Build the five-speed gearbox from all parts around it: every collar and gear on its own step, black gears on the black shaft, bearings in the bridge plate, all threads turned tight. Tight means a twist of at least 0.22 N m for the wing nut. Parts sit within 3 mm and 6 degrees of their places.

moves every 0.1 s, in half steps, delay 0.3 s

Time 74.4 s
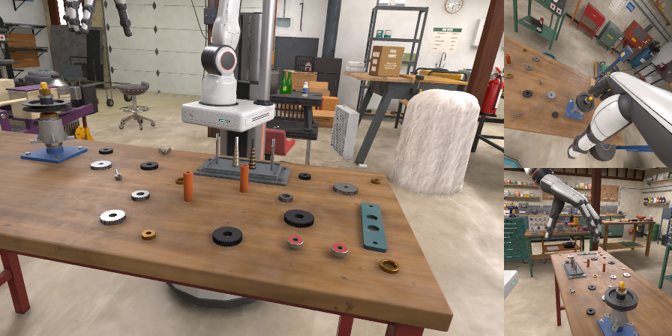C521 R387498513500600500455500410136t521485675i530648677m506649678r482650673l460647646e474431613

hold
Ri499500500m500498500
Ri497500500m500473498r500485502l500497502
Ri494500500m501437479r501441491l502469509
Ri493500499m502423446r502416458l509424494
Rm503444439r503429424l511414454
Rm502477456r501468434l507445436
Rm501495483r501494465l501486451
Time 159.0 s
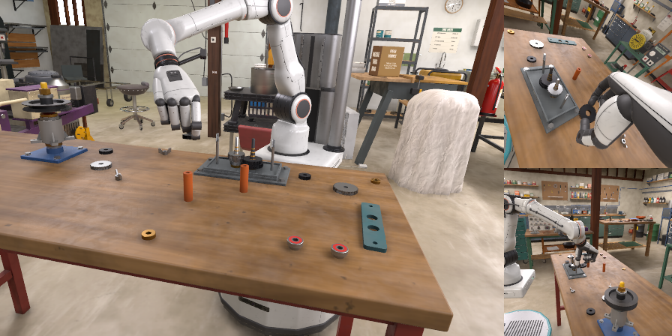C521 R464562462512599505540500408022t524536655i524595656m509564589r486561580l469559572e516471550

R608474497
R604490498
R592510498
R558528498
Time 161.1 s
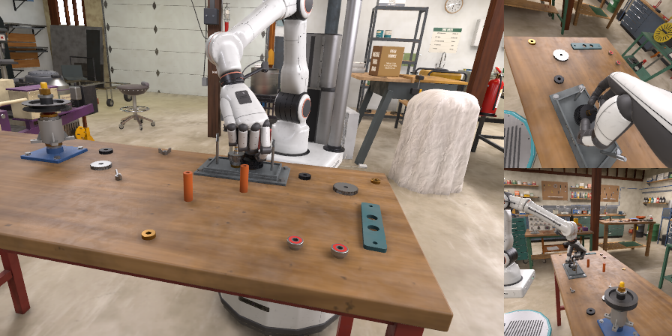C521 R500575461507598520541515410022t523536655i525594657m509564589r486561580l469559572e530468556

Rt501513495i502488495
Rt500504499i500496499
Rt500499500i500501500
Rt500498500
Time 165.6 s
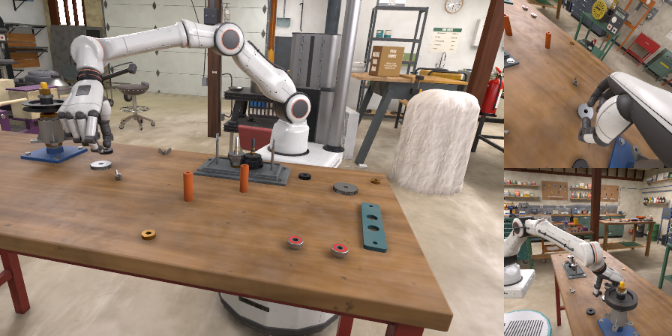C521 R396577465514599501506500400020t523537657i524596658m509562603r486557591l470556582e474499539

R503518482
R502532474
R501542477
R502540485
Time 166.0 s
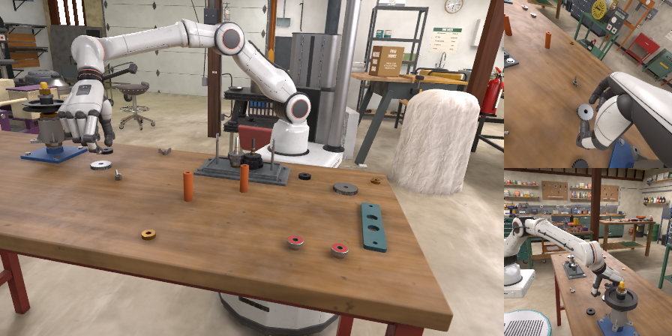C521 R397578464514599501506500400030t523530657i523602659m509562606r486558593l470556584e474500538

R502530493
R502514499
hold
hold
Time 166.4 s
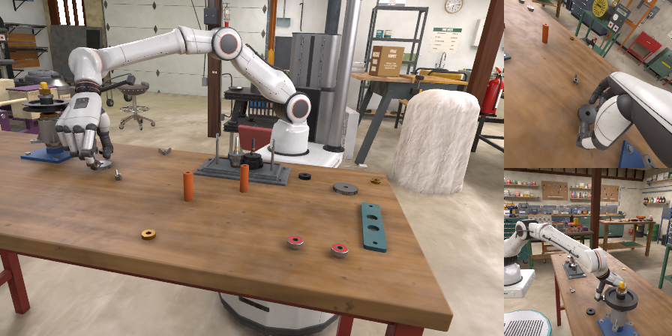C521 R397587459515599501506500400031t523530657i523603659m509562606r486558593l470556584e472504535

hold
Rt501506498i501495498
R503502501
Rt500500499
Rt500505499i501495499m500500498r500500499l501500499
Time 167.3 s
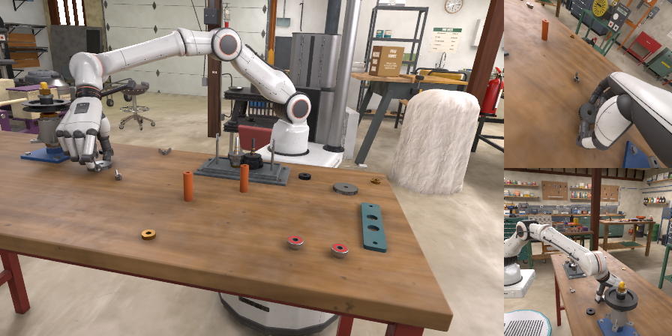C521 R397588459514599501506500400027t523533655i524600657m509562604r486558592l470556583e472504535

Rr500500496l501501497
Rm500500496r499501496l500501497
Rm500500496r499501496l500500497
R503492501m500500496r499501496l500501497
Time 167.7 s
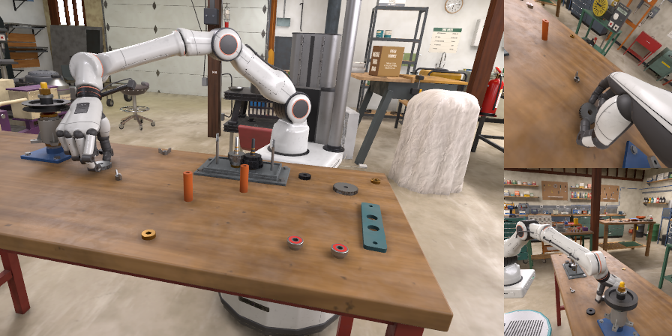C521 R397588459514599501506500400025t523534655i523599657m509561597r486558587l470557578e472504535

R506480500498498501500m500500496r500501496l500501497
R521462502498494501500
R551450503500494500500m500501497r500502498l500501498
R581446504500494500500
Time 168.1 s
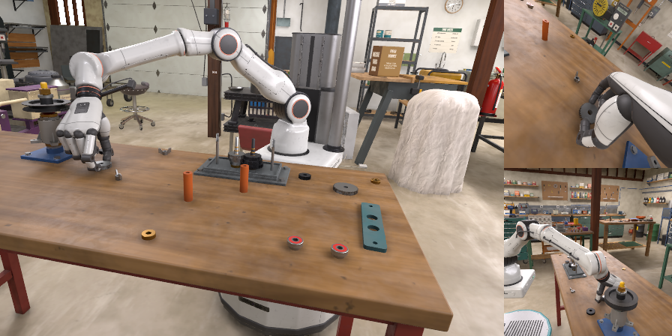C521 R397587459514599501507500400025t524534656i523599656m509561592r486558582l469559574e472503536

R598450505500492500500m500502498r499502499
R602454505502492499500
R604458505502492499500
R606460504501492497500
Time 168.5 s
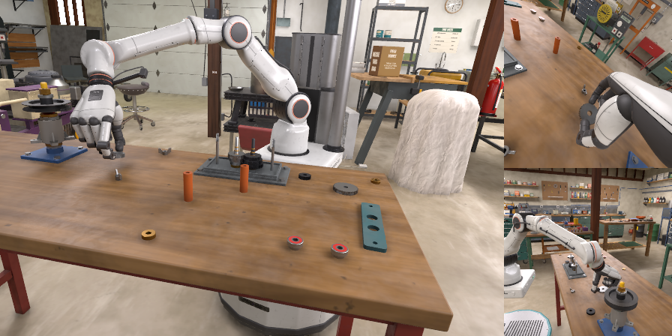C521 R412577460513599501512499401025t524534656i523599656m509563589r486560580l469560572e484490539

R606462504501492497500
R606464504501492497500
R611464505499492498500
R609464506499492498500
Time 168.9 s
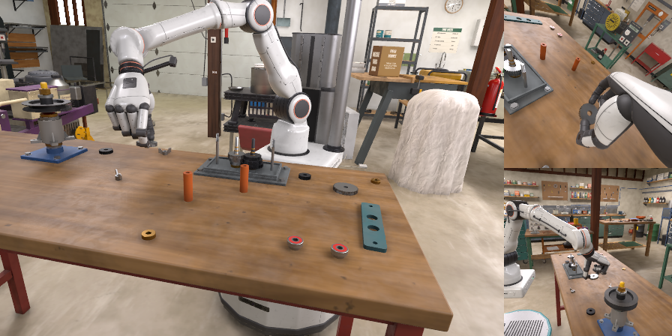C521 R434569461513599502517500401026t524534656i523599656m509564589r485561580l469560572e500478544

R609466506501492497500
R609470506501492497500
R609474506501492497500
R606478504501492497500
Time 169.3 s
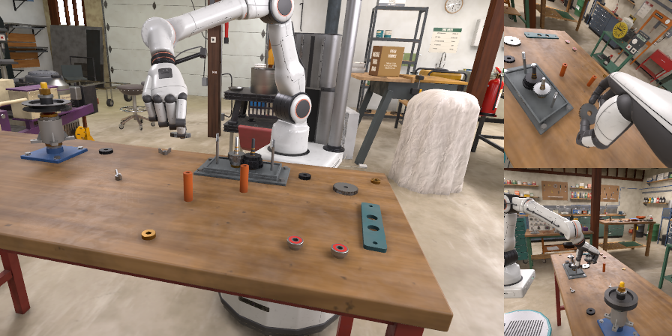C521 R461561462512599503523500403026t524534656i523599656m509564589r485561580l469560572e517471551

R606486504501490497500
R592500505499492498500
R558516503499494498500
R530520501
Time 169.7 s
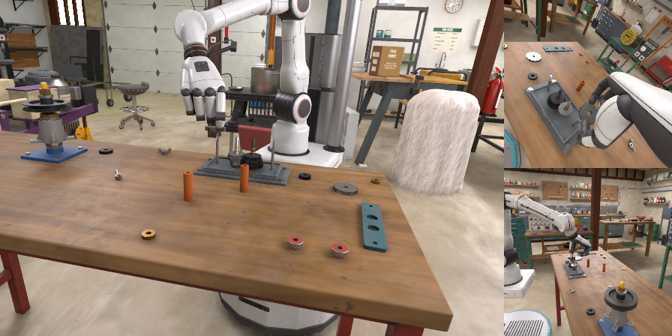C521 R481558463512599504529500404026t524534656i523599656m509564589r485561580l469560572e531468560

R511510501
R503500501
hold
R498498501499500498500
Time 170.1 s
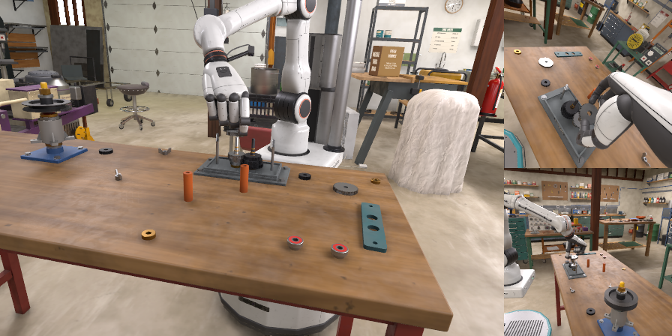C521 R490561464512599504531500405026t524534656i523599656m509564589r485561580l469560572e534468563

hold
hold
hold
R502498499507498502500
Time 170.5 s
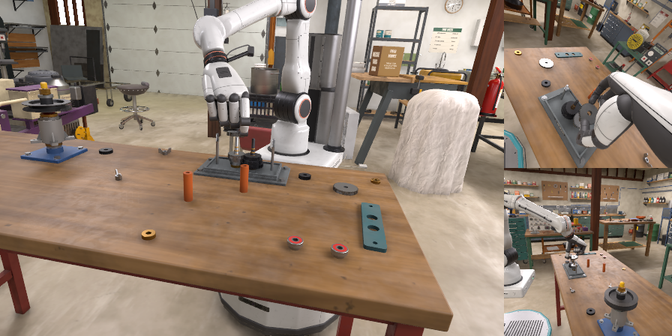C521 R490561463513599504531500405026t524534656i523599656m509564589r485561580l469560572e533468563

R502498499514498504500
R503500497516498505500
R501500497514498506500
R502504499509498503500
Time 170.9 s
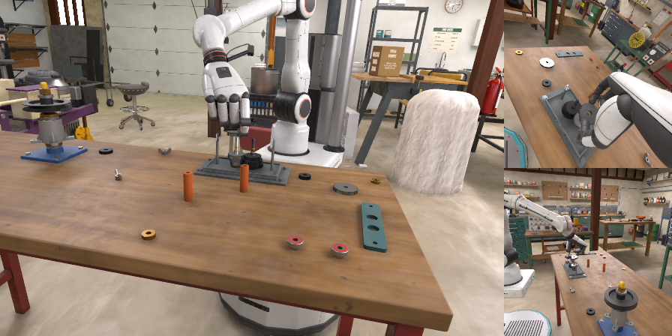C521 R490561464512599509532505405026t524534656i523599656m509564589r485561580l469560572e533468561

R501514502
R499532503
R501544502
R501540502
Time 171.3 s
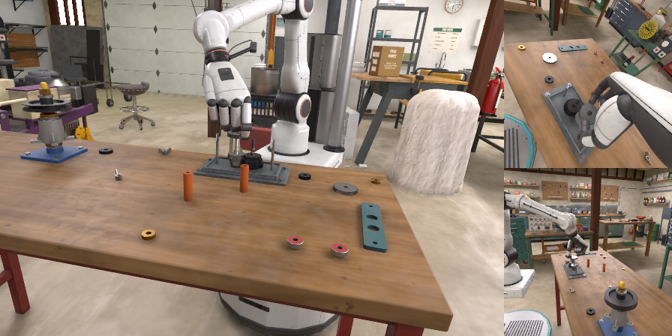C521 R490563463509598517533513406026t524534656i523599656m509564589r485561580l469560572e531468559

R501530502
R500522500
R500516500
hold
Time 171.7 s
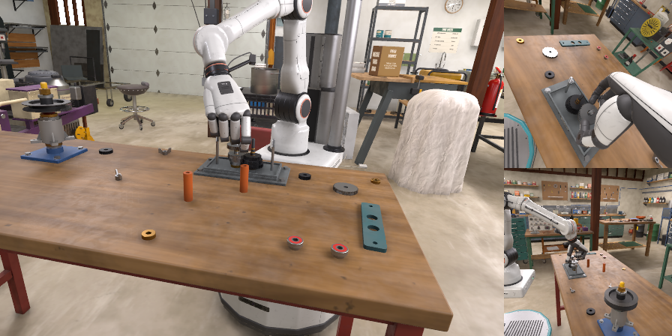C521 R490571464510598517533513406026t524534656i523599656m509564589r485561580l469560572e529468557

R501500502
hold
hold
Rt500511496i501491497
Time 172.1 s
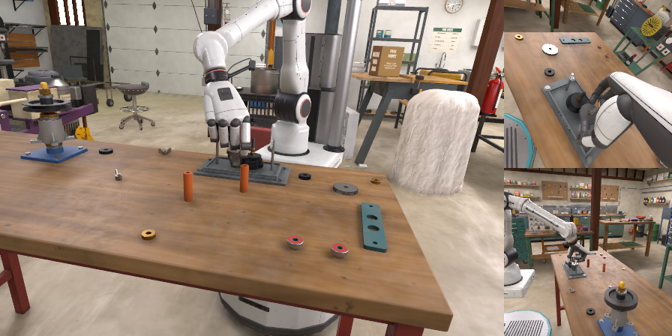C521 R490574464510598517533513406026t524534656i524599656m509564589r485561580l469560572e529468556

Rt500499500i500499500
Rt500499502i500501500
Rt499498504i500502500
Rt500498505i500503501
Rt499498506i499503503
Rt500499504
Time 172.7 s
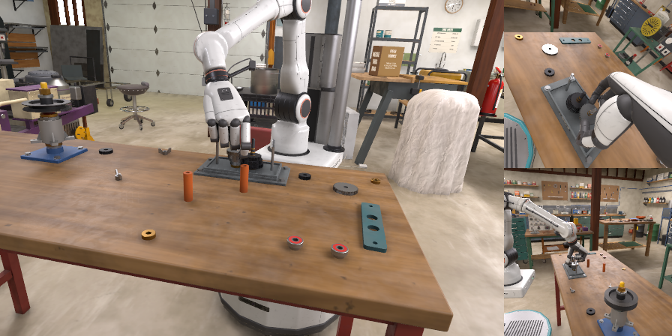C521 R490574463509598517533513406028t523533657i523600657m509564589r485561580l469560572e529468556

Rt499500503
Rt497500501
hold
Rt499500500r501500500l499500500
Rt502500500
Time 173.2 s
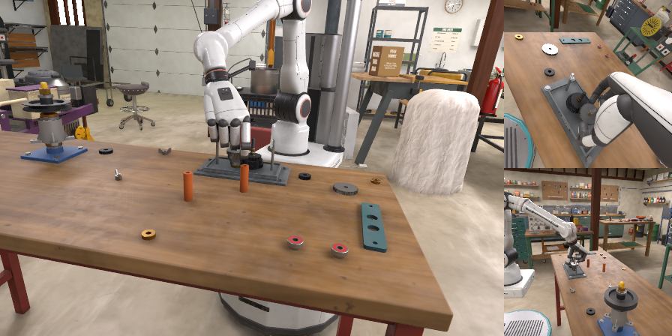C521 R490574464509598517533513406032t522530664i523603660m509564589r485561580l469560572e529468556

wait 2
R501492502
R501478502r499500500l501500500
R500458500t500499499i499501503m500499504r499499502l502498503
R498438501t500500497m500498509r499498506l501499504
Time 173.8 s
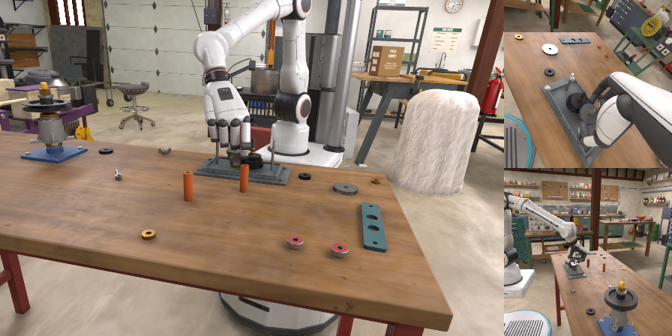C521 R490574464509598517533513406032t522530664i523603660m509564589r486561580l468560572e529468557

R482440508500502500500t501503491i501495496m500498516r500497513l502496512
R453458517498510501500i501495494
R424478526498516501500t500503494i501496495r500499507l501498507
R405492532498522501500t500502498i500499499
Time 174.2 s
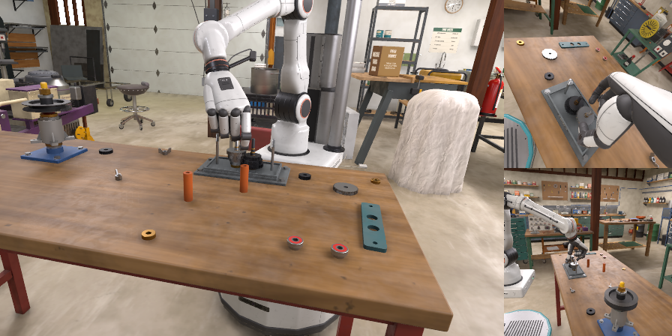C521 R488562464509598516532512406030t523531660i522603661m509561598r486558587l469557578e531468559

R396500535497524499500
R392504536498526501500t500499503i501497499
R392508536498526501500t500505500i501491497m500500497r500500497l501501497
R392510536497526503500t500501499i500500501m500501500r500500501l501500500
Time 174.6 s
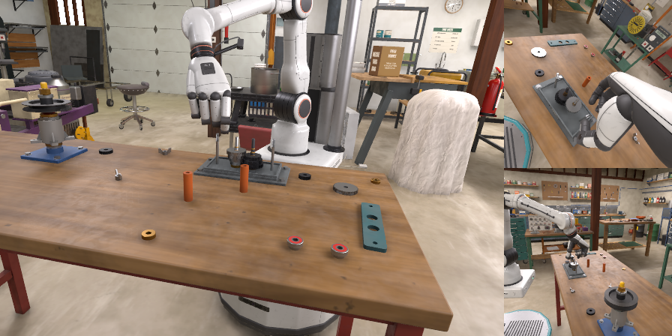C521 R472559469511599513520510403025t523534655i524599656m509561605r486557593l470555585e528468558

R392512536497526503500i499503501r500500501
R396510535497526503500
R396512535497524503500
R394514536497526503500
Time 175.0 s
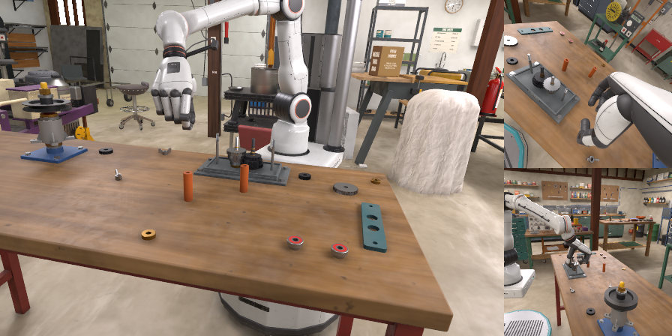C521 R446561477514599507498507400022t523536654i524597656m509562605r486557593l470555584e519470556

R393516534497526503500
R396516535497526503500
R396518535497526503500
R396522535497526505500
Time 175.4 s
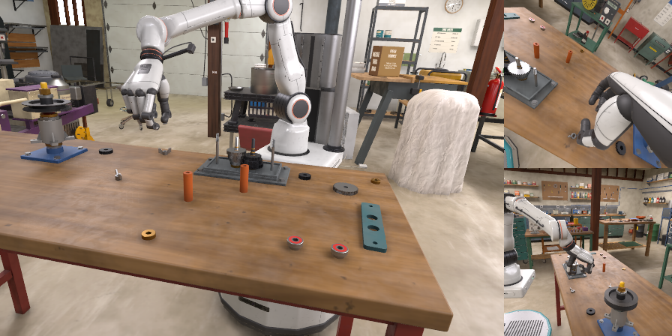C521 R423564484515599502479505402024t523535654i524598656m509562605r486557594l470555585e508473554

R401528531497526505500
R407532530495526504500
R424536526495524504500
R453536517497520505500
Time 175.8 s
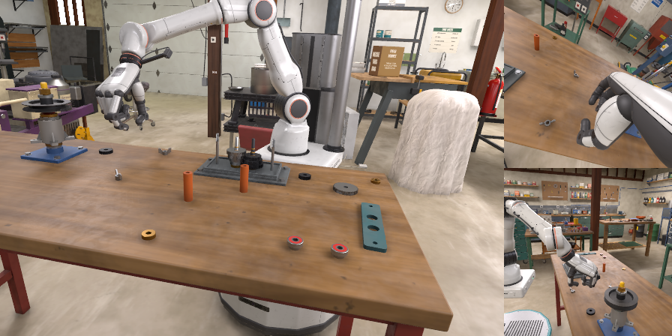C521 R403568490514599498463503407024t523535654i524598656m509562605r486557594l470555585e496478554

R477526507499514504500
R492512502
hold
hold
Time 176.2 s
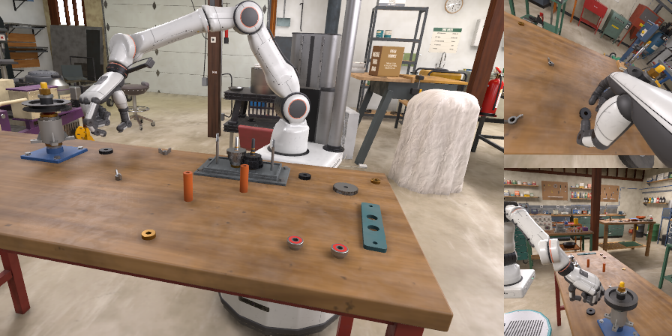C521 R389576495513599493449501414024t523535654i524598656m509562605r486557594l470555585e489482554

hold
hold
hold
R504498499
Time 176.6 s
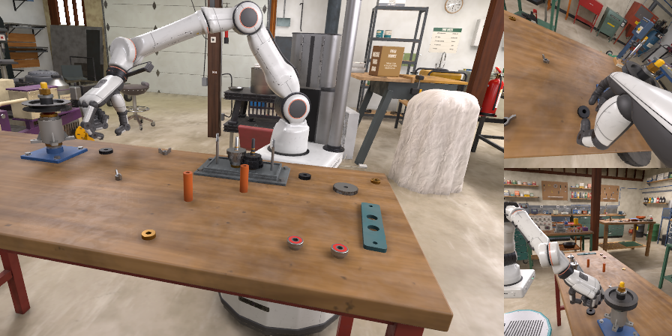C521 R388577495512599493447500415024t523535654i524598656m509562605r486557594l470555585e489482554

hold
hold
hold
R497514490
R491530480
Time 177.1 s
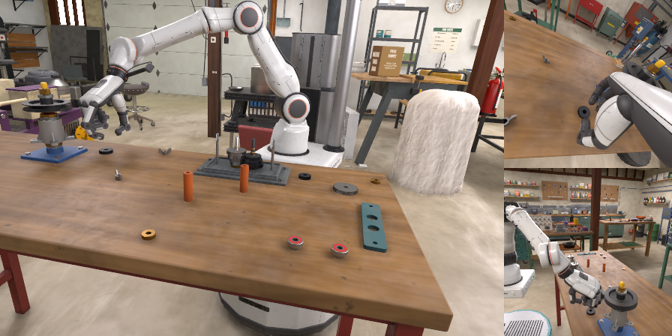C521 R388577494512599493447500415024t523535654i524598656m509562605r486557594l470555585e489482554

R491544478
R493548483
R498538492
R502522499
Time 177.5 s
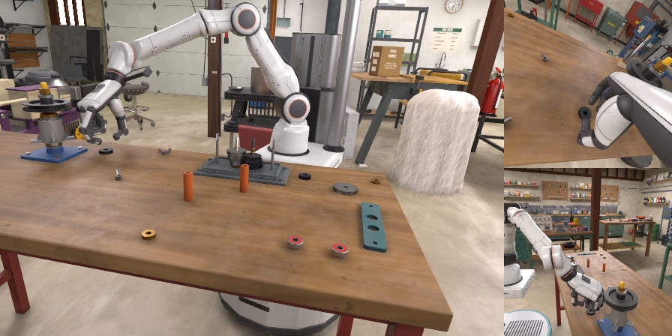C521 R387583491512599493448500415024t523535654i524598656m509562605r486557594l470555585e486485552

R503506501
hold
R503502501t500500501
Ri500500501
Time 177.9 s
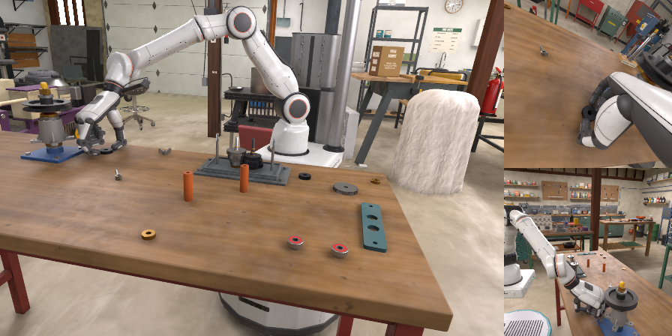C521 R386588490512599493447500415024t523535654i524598656m509562605r486557594l470555585e484486551

Rt501499501
R503500501
R503498501t501503501i500498501
Rt501505500i501495500
R503498501
Rt500504500i501495500
Rt499500499i500498499
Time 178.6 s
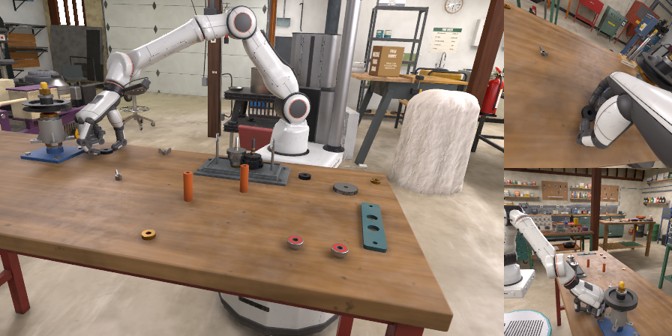C521 R386588490512599493447500415019t524538655i524595657m509562605r486557594l470555585e484486551

Rt500505498i501493497m500499497r500500497l500501497
Rt501510496i502489495m500499495r500500496l501500496
Rt501512496i502488495r500500496l501501496
Rt501513496i501488496m500500495r500500496l501501496
Rm500500495r500500496l501501496
